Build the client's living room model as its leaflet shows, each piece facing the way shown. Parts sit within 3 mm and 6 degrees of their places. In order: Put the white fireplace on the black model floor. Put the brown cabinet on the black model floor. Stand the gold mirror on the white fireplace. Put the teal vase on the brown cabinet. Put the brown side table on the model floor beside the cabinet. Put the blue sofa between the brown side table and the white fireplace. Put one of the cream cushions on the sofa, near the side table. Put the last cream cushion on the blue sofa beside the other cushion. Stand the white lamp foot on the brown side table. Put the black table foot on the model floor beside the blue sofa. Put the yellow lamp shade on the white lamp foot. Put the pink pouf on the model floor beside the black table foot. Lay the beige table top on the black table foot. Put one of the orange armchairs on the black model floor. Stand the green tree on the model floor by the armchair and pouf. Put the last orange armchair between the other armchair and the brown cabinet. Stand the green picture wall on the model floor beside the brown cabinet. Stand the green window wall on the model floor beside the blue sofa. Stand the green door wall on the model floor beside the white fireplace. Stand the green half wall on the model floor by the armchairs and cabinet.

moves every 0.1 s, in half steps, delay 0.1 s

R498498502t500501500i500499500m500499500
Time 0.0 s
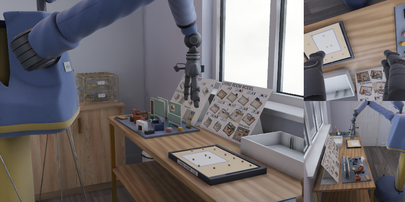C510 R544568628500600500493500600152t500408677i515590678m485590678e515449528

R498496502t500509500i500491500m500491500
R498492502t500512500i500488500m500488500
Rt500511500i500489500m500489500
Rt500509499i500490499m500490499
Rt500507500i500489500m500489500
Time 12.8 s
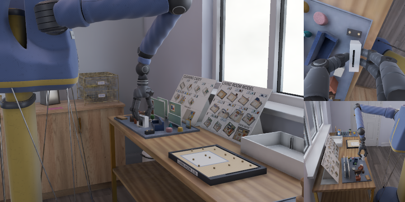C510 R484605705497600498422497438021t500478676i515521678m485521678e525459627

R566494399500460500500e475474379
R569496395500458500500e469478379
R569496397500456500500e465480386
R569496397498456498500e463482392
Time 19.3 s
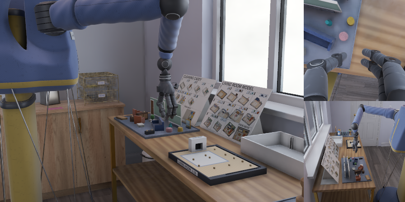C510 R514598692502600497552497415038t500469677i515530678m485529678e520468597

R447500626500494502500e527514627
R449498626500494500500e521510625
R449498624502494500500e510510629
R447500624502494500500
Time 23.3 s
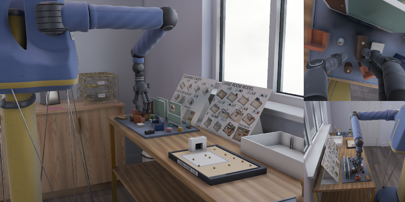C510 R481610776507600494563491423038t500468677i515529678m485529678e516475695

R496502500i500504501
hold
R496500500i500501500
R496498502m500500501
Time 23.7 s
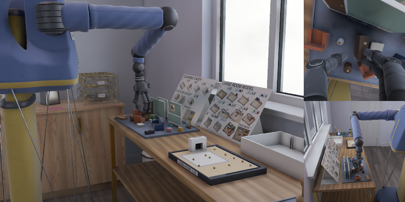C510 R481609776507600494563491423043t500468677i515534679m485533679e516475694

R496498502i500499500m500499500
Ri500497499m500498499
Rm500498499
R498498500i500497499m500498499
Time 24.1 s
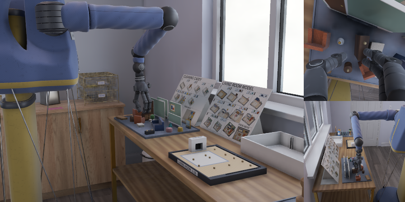C510 R481609776506600494563492423042t500468677i515533679m485533679e516475694

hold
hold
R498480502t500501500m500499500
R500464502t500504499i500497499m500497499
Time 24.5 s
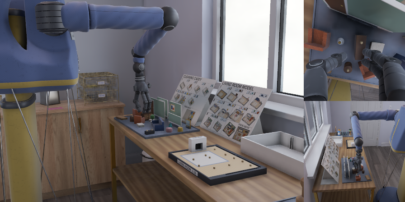C510 R481609776506600495563492423040t500468677i515531678m485531678e516475693

R514456501502500502500t500502500i500499500m500499500
R530460499504500506500t500499500m500499500
R534480499506500506500t500498501
R526504501504500506500t500499500
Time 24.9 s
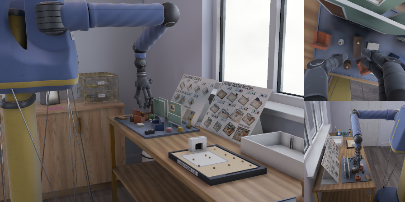C510 R484601776504600496564495423037t500470676i515529678m485530678e518470689

R514510501
hold
hold
hold
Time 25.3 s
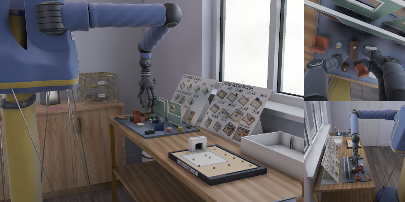C510 R488602776501600498564498423038t500469676i515530678m485530678e519471686

hold
hold
hold
R500500500
hold
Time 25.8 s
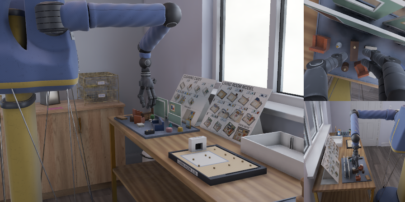C510 R488602776501600498564498423038t500469676i515530678m485530678e519471686

R498498500
hold
hold
R494514502500498498500
R492528502
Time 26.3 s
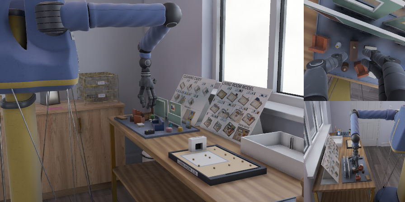C510 R488602776501600498564498423038t500469676i515530678m485530678e519471685

R492536500
R496536500
R496538500
R496534502
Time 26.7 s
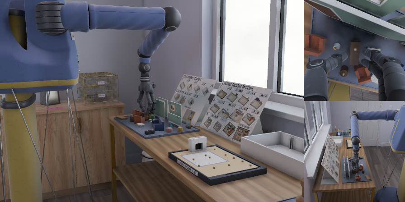C510 R487610776502600498564497424038t500469676i515530678m485530678e519476687

R496528502
R498520500
R500510500
hold
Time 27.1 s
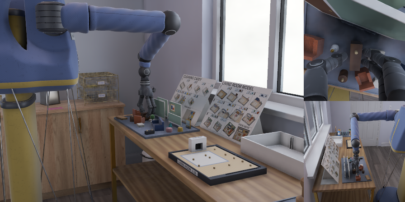C510 R487616776502600498564497424038t500469676i515530678m485530678e518481688

hold
Rt500504500i500496500m500496500
Ri500495500
Rt500504500m500495500
Rt500504500i500495500m500495500
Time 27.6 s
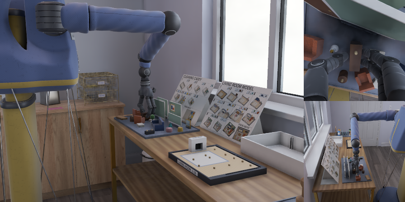C510 R487616776502600498564497424031t500473676i515526678m485526678e518481688

Rt500504500i500495500m500496500
Rt500500501i500499500m500500501
Rt500505499i500497499m500497499
Rt500510496i500493497m500492497
R496496502t500514494i500490496m500489496
R498488502i500490497
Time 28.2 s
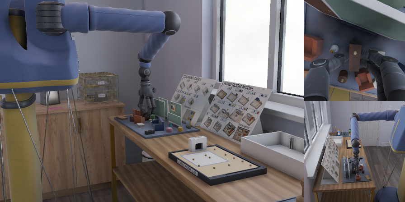C510 R487616776502600498564497424024t500476676i515523678m485523678e518481688

R498478500t500513495i500489497m500489497
R498472500
R498472500
R496482502
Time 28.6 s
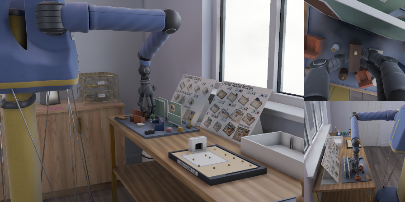C510 R487613776502600498564497424023t500477676i515522678m485523678e519479687

hold
hold
hold
R500472496
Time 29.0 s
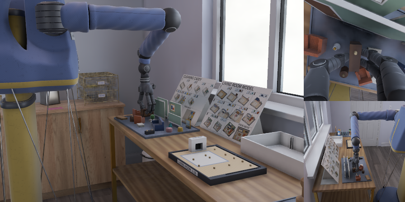C510 R487611776502600498564497424023t500477676i515522678m485522678e519477687

R507444486500504500500
R522424457500512498500
R535426425500518500500
R548444400500526500500e527458387
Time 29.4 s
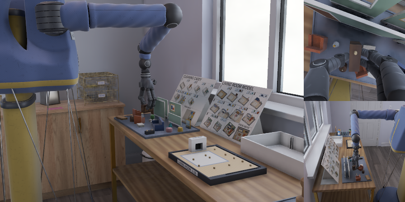C510 R489601772503600498561497421023t500477676i515522678m485522678e521471681

R555468384498530502500
R557486380498530502500
R557496380498530500500
R557500380498530500500
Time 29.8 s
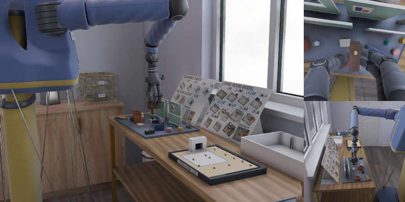C510 R501593748502600498544498410023t500477676i515522678m485522678e526464655

R557498382498532500500e502498372
R559498382498532500500e496496372
R559498382498530500500e490496371
R557498380498530500500e483500377
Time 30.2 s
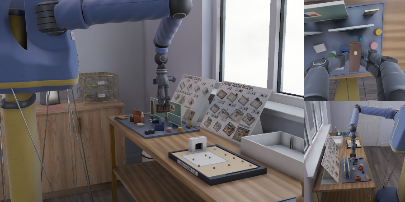C510 R513593722501600498522497403023t500477676i515522678m485522678e526464627

R557498380498530500500e477500381
R557498382498530500500e471500381
R557498382498532500500e467502384
R557496380498532500500e465500394
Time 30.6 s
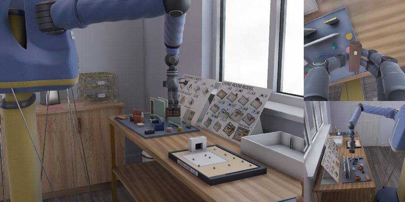C510 R526594696500600497500497400023t500477676i515522678m485522678e521463601

R557496382498530500500e462502400
R557498382498530500500e458506402
R557498382498530498500e456506408
R559498382498530498500e457504420
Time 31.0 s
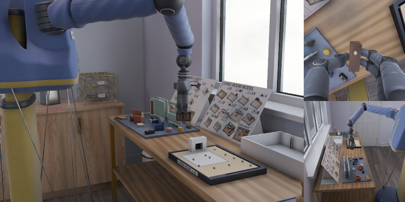C510 R539594670499600497477497403023t500477676i515522678m485522678e512464578

R559496380498532500500e457504424
R557496380498532500500e459506432
R557498382498530498500e459506436
R557498382498530498500e464508448
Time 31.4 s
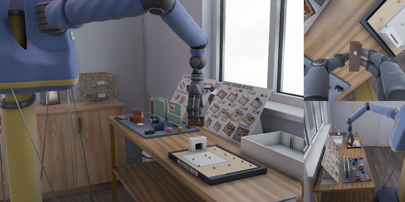C510 R552594644498600497455496411023t500477676i515522678m485522678e503464562

R557496382498530500500e468510455
R559496382498530500500e470508459
R557498380498532498500e475508469
R557498382498530498500e481506477
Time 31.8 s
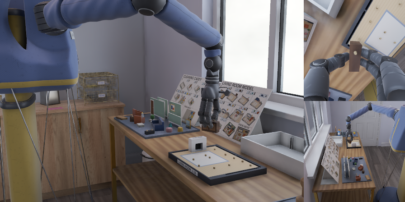C510 R565594618497600497436496423023t500477676i515522678m485522678e495465551

R555496386498528498500
R546494408498524500500
R535496427498520500500
R529498441498516498500
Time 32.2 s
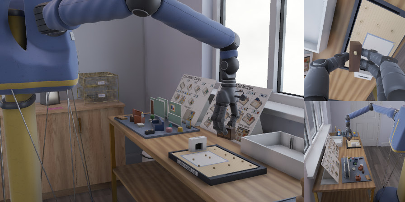C510 R576594594496600498422496438023t500477676i515522678m485522678e491466547

R524500447498514498500
R524502449498514498500
R524506449498514498500
R524512449498514500500
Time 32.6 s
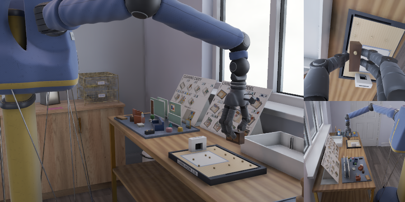C510 R582595581496600498415496447023t500477676i515522678m485522678e491468546

R522518453500512500500e515514515
R520528459500510498500
R516534465498510498500
R509540476
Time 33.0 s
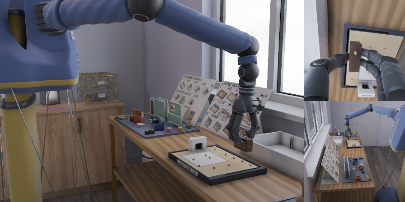C510 R588600571496600499411496456023t500477676i515522678m485522678e493471548

R505540488498504498500
R500524496
hold
hold
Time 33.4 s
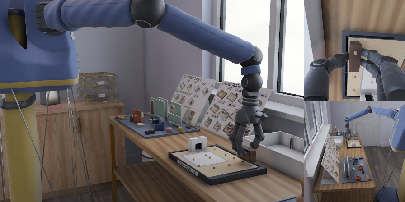C510 R590608567496600498409495459023t500477676i515522678m485522678e495476550

hold
Rt500512496i500488496
hold
R498494504
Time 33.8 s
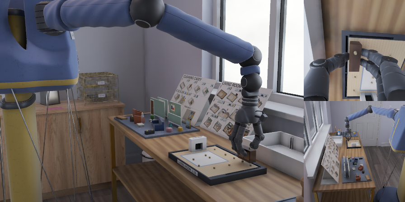C510 R589608567496600498409496459023t500477676i515522678m485522678e494475550

hold
R496494502
hold
hold
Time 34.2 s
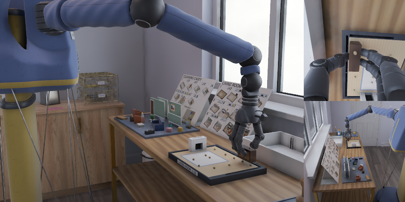C510 R589608567496600498409496459023t500477676i515522678m485522678e494475550

R496504502
R496512502
R496514500
R498510500
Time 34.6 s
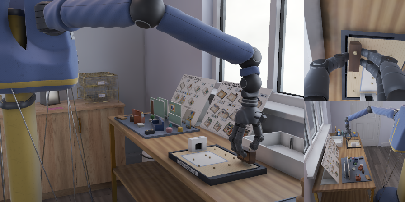C510 R589610567496600498409496459023t500477676i515522678m485522678e494476550

R498508502500500500500
R496508504
R496502502
R496498502
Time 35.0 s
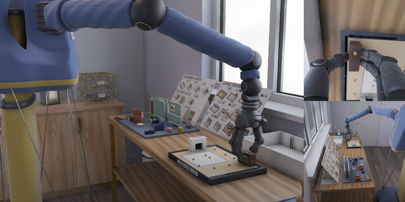C510 R589612567496600498409496459023t500477676i515522677m485522678e495478551

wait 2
Rt500507498i500494498m500495498
Rt500499500i500499500m500499500
Rt500498500i500501500m500501500
Rt500497500i500503500m500503500
Rt500498500i500503500m500503500
hold
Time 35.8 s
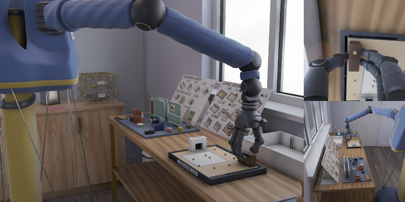C510 R589613567496600498409496459027t500474676i515524678m485524678e495478551

Rt500499500i500502500m500502500
Rt500499500m500502500
R498484502t500498500i500502500
R498462502
R496444506500502500500t500508500i500492500m500491500
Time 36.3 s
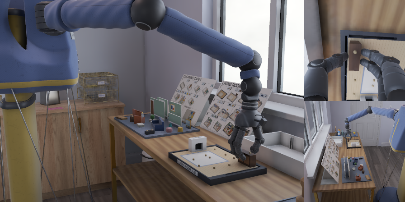C510 R589611567496600498409496459032t500472676i515527678m485527678e495477550

R493438514500508500500t500511500i500489500m500488500
R488448538498520500500t500511500i500489500
R479466569494538500500t500503499i500497499m500497499e510494510
R474482593492552498500t500502500i500498500m500498500e513502515
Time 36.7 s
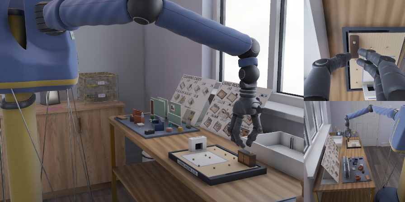C510 R588600572497600498405496469012t500482676i515517678m485517678e493473548

R472490601492556498500t500503499i500498499m500497499e519504521
R470494601494558500500t500509497i500493498m500493498
R472494601494558500500t500500501i500500501m500499500
R470496599494558502500t500503499i500497499m500497499
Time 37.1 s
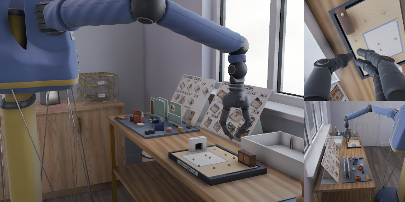C510 R582598593497600494401497511004t500487674i515514676m485513677e495472551

R472498601494558502500t500495502i500503501m500503501e543476560
R472498601494558502500t500498501i500501501m500502501e547462570
R474492601492558504500e543482566
R470496599494558504500e541494568
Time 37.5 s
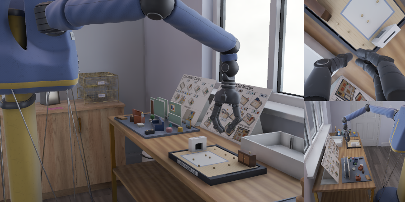C510 R577599615493599491414498551008t500484676i515515678m485514677e503468561

R472496599494558504500e539490568
R470498599494558506500e539494572
R472498601496558506500e535502568
R474496599496558506500e529510559
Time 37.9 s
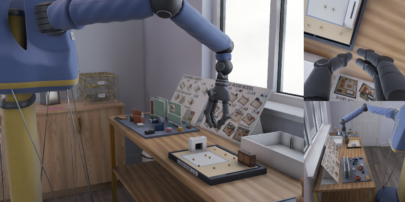C510 R571598636486599491444499583009t500484676i515515678m485515678e511466575

R472498597496558506500e527508561
R472496599498558508500e524508555
R472494601500558508500e520516549
R470498599500558508500e516520541
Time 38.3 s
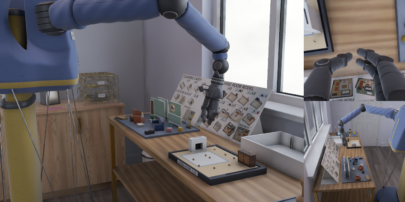C510 R565598657478597496484500599009t500484676i515515678m485515678e516466587

R472496597500558506500e514512539
R472498597500558506500e511524530
R472496599502558506500e507534518
R468502597504558508500e505548512
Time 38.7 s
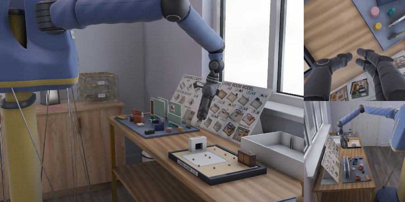C510 R560599678474596506526502596009t500484676i515515678m485515678e519469595

R472494597504558506500
R472498599504558506500
R470502599506558506500
R472502595506558504500e498552496
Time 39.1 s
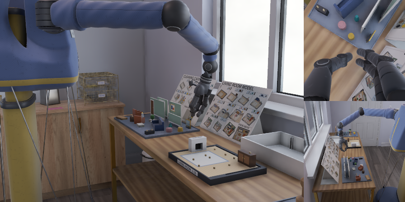C510 R554599700474595519564503577009t500484676i515515678m485515678e520478598

R470508593506556504500e496552498
R472512581506548504500e494552498
R481516559506534502500e496544502
R489518532504520500500
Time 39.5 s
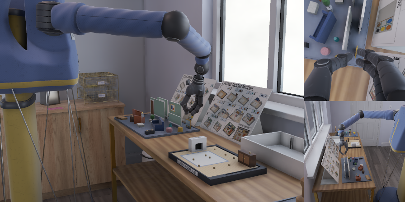C510 R549601718480593530588504548009t500484676i515515678m485515678e520488599

R495508514
hold
R498498500
hold
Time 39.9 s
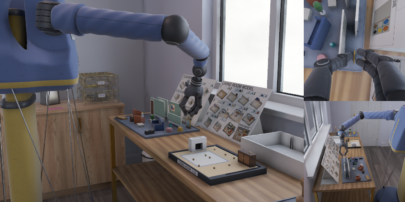C510 R548603721481593532590503543009t500484676i515515678m485515678e520492599

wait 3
R498498500
hold
hold
R498498502
R498500502
R498516500
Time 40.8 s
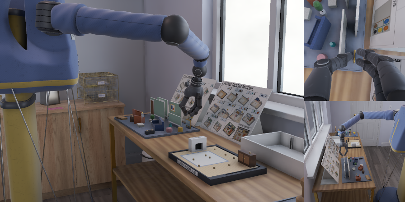C510 R548603721481593533590503543009t500484676i515515678m485515678e520492598

R496532498502502498500
R496542500
R498540500
R498534502e501518512
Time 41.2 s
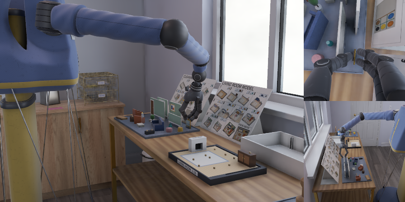C510 R548611720482592534590502543009t500484676i515515678m485515678e519496598

R498524502
R496512502
hold
hold
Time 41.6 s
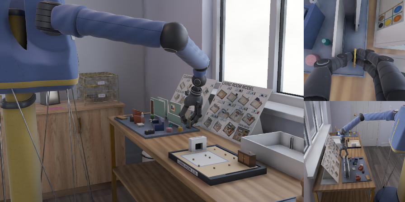C510 R548616720482592534591502542009t500484676i515515678m485515678e519499599

Rt500504500i500495500m500496500
hold
Rt500504500i500494500m500495500
Rt500504500i500494500m500495500
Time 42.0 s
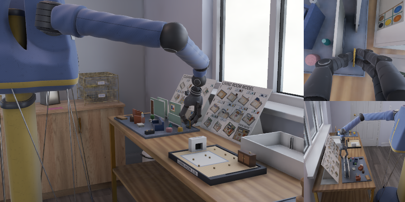C510 R548616720482592534591502542003t500487676i515512678m485512678e519499599

Rt500502499i500498499m500498499
Rt500508496i500494497m500495497
Rt500513494i500491495m500491496
Rt500514494i500489495m500490496
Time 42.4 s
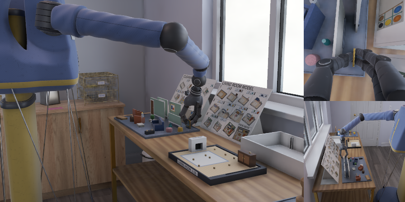C510 R548616720482592534591502542000t500488676i515510678m485511678e519499599

R498494500m500490496
R498486500t500513494
R498476502
R498472502
